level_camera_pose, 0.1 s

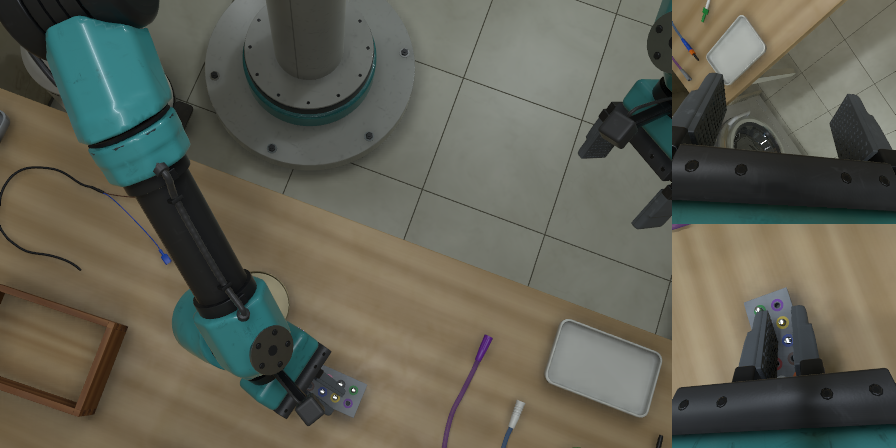R -6 903 -19, 62 67 -41, -56 0 -83, 16. L 318 724 208, -28 83 -49, -34 39 86, 94. Camera 947, 1 98 22, 100 -1 0
R498726245562567459444500417016 L579681302472583451466539586094

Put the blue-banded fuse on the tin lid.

R498727245562567458444500417016
